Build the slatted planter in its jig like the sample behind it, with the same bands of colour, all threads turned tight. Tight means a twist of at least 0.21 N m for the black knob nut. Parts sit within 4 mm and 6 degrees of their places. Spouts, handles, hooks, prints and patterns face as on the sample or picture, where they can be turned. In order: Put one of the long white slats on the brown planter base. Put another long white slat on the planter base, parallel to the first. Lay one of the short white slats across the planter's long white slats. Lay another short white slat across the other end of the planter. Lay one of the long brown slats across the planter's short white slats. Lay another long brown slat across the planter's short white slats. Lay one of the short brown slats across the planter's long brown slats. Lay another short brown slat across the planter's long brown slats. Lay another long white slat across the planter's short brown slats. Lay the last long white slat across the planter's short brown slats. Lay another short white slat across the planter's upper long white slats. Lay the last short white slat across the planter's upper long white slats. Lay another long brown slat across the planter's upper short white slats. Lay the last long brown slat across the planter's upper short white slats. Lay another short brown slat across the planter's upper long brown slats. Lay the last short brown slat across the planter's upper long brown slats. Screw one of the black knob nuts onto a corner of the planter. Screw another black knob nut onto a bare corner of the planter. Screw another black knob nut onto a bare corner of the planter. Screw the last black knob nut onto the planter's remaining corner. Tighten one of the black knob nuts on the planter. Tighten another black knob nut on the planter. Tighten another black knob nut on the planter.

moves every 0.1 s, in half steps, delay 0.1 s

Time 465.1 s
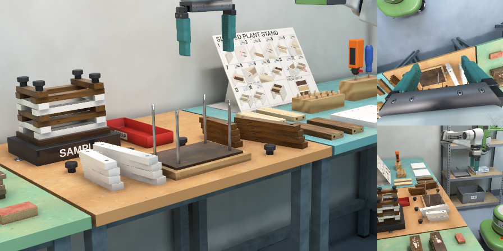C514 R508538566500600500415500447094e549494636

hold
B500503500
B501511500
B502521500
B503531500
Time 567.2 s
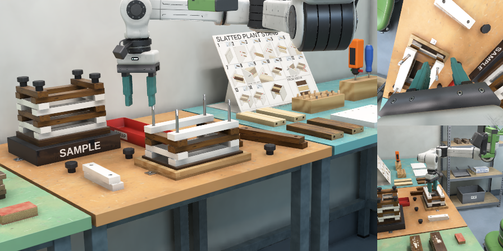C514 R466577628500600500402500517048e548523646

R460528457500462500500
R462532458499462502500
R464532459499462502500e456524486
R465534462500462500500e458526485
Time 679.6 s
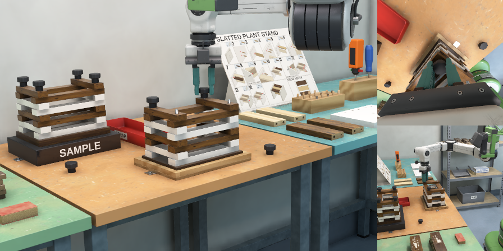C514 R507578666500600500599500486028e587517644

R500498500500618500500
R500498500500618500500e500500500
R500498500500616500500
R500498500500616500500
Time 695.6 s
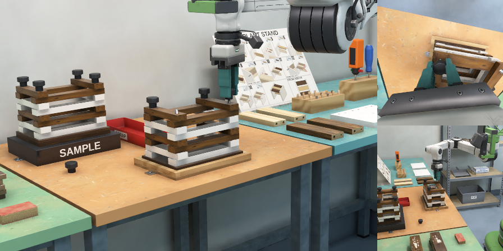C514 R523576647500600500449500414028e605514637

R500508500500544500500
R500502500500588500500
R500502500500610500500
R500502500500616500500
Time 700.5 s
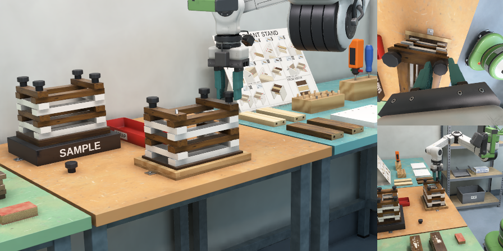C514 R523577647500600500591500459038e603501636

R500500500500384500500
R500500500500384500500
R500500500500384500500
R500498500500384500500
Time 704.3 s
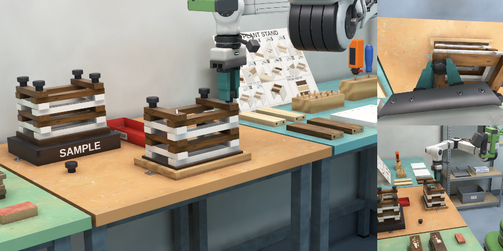C514 R523578647500600500430500428030e605515637

R500498500500618500500
R500498500500616500500
R500498500500616500500
R500498500500618500500e500496500
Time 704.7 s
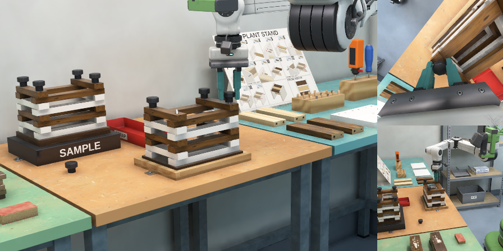C514 R523578647500600500400500503030e605513637

R500498500500618500500
R500498500500616500500
R500498500500616500500
R500498500500618500500
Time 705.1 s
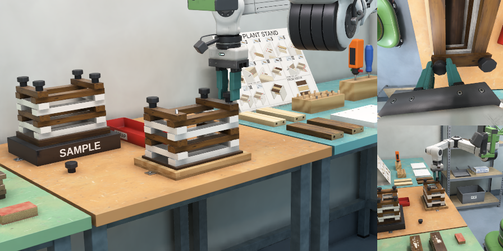C514 R523578647500600500435500576030e605512637

R500498500500618500500
R500498500500618500500
R500498500500616500500
R500498500500616500500
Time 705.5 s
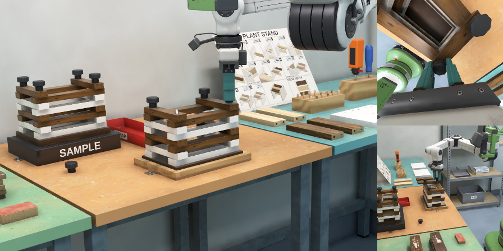C514 R523578647500600500514500599030e604509637

R500498500500616500500
R500498500500618500500
R500498500500618500500
R500498500500618500500
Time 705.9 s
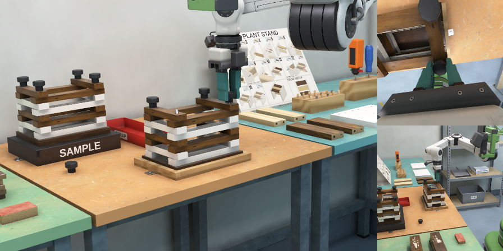C514 R523578647500600500583500556030e604506636

R500498500500616500500e501490498
R500498500500616500500
R500498500500618500500
R500498500500618500500
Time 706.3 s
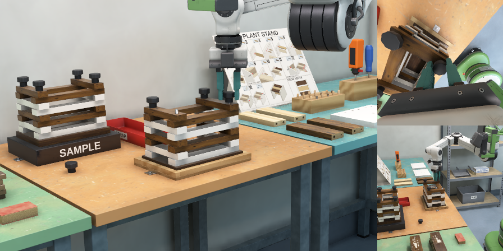C514 R523578647500600500597500477030e603504636

R500496500500616500500
R500496500500616500500
R500496500500618500500
R500496500500618500500
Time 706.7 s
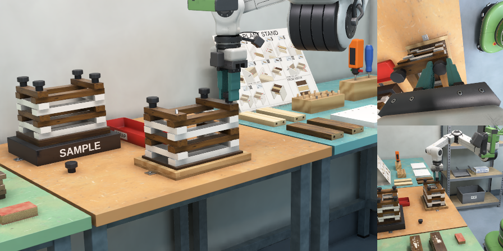C514 R523578647500600500548500412030e602499635

R500496500500592500510
R500496500500548500508
hold
hold
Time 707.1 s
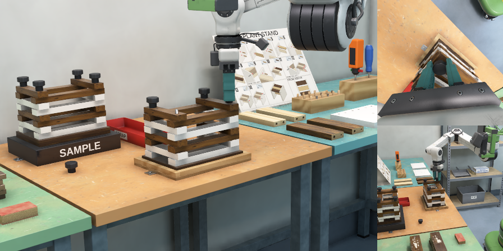C514 R523578647500600500497500400030e601495635

hold
hold
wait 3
R500500500500454500500e505516503
R500500500500406500500
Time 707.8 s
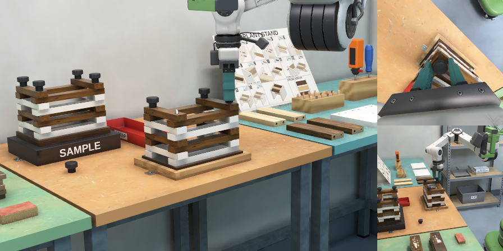C514 R523577647500600500497500400038e601495635

R500500500500384500500
R500498500502384501500
R500500500500384500500
R501500498500384500500
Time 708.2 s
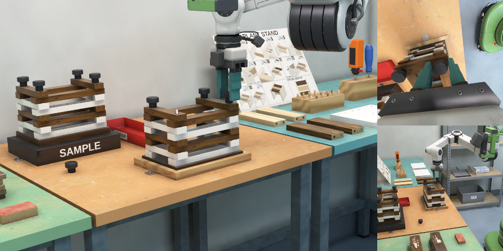C514 R523577647500600500565500424038e603500635

R500500500500382500500
R500498500500382500500
R500498500500384500500
R501500498500384500500
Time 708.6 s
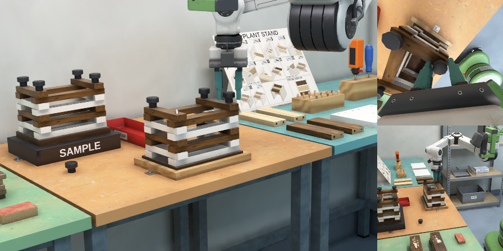C514 R523577647500600500600500497038e603504636

R500500500502384501500
R500500500502382501500
R500500500500382500500
R501500498500384500500
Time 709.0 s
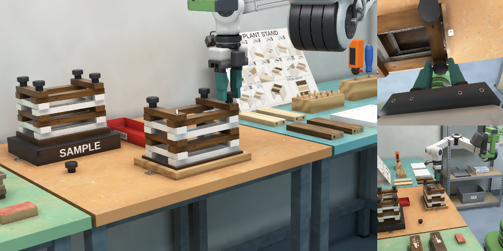C514 R523578647500600501569500572038e604507636

R500498500500384500500
R500498500500384500500
R500500500500382500500
R500500500500382500500
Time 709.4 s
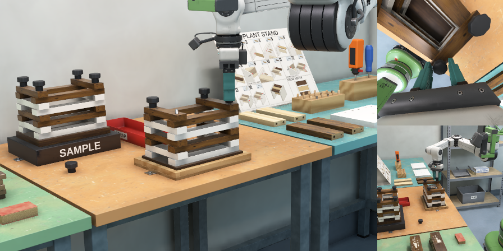C514 R523577647500600500493500600038e605509636

R500500500500384500500
R500500500500384500500
R500498500500382500500
R500498500500382500500
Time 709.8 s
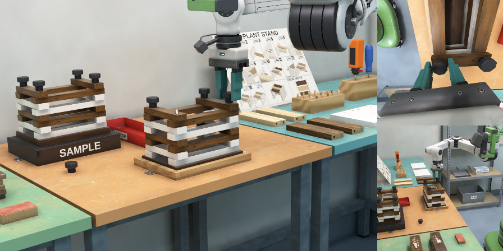C514 R523578647500600500421500562038e605512637

R500498500500384500500
R500500500500384500500
R501500498500384500500
R501500498500382500500
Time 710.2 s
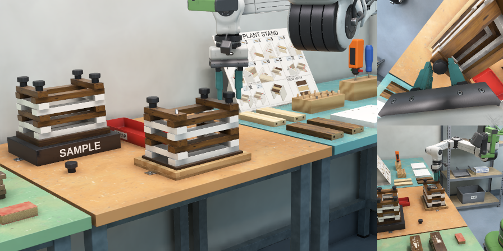C514 R523577647500600500401500483038e605514637

R500500500502382501500
R500500500502390501500
R500498500500430500500
hold
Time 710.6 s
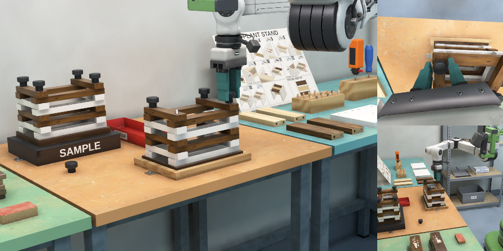C514 R523578647500600500445500416038e605515637

R500500500500496500500
R500500500501500498462
hold
R500498500500500500500
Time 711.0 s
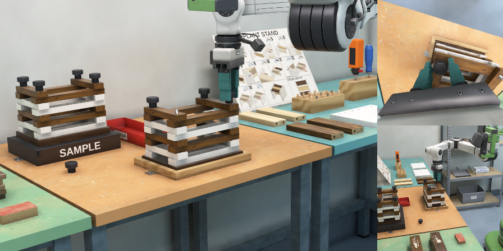C514 R523578647500600500456500410038e605515637

hold
hold
hold
R500500500500508500500
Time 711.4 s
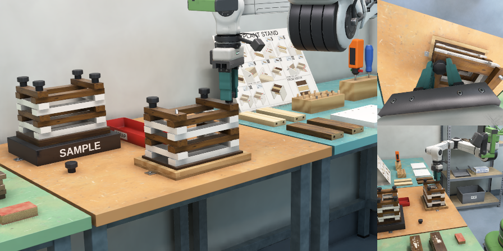C514 R523577647500600500456500410029e605515637

R500500500500546500500e497504501
R500500500500590500500
R500500500500612500500
R500500500500616500500
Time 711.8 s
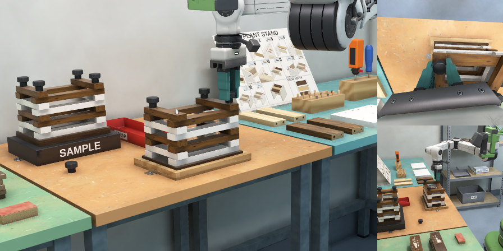C514 R523577647500600500430500428029e605516637

R500500500500616500500
R500500500500618500500
R500500500500618500500
R500500500500616500500
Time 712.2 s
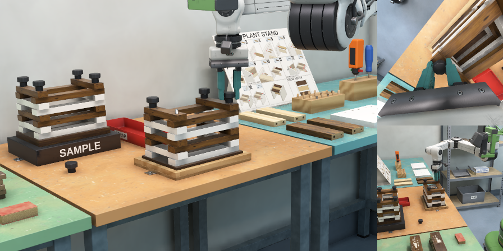C514 R523577647500600500400500503029e605514637

R500500500500616500500
R500500500500618500500
R500500500500618500500
R500500500500616500500e503496499
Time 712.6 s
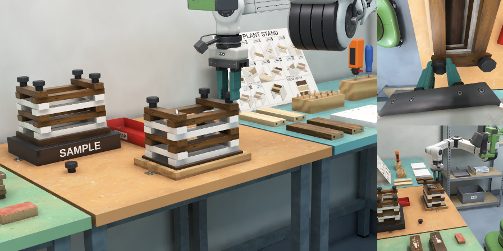C514 R523578647500600500435500576029e605511637

R500498500500616500500
R500498500500618500500
R500498500500618500500
R500498500500616500500
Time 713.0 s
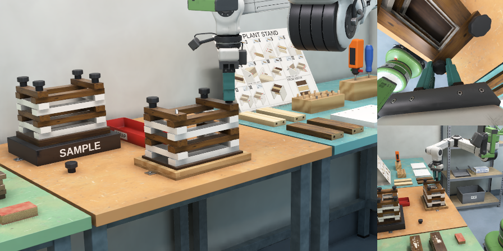C514 R523578647500600500513500599029e604510637

R500498500500616500500
R500498500500618500500
R500498500500618500500
R500498500500618500500
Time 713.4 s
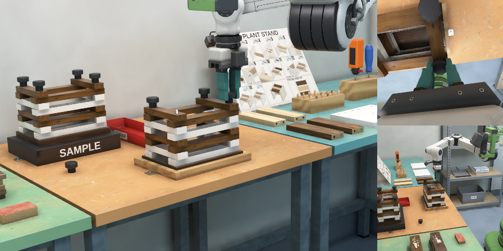C514 R523578647500600500582500557029e604506636

R500498500500616500500
R500498500500616500500
R500498500500618500500e501490498
R500498500500618500500
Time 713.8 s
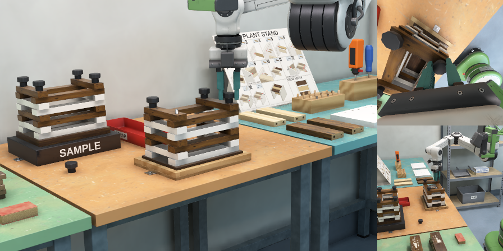C514 R523578647500600500597500477029e603503636

R500498500500616500500
R500498500500616500500
R500498500500618500500
R500498500500610500510
